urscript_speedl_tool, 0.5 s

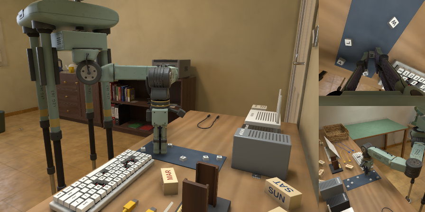R 3 314 694, 0 100 0, -4 0 -100, 15. Base. Camera 1061, 0 23 97, 100 0 0

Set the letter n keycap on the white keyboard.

speedl(in_tool([-0.021, 0.025, -0.059, 0.01, 0.00, -0.19]), a=5)
rq_move(234)
set_base([0.000, 0.000, 0.000])
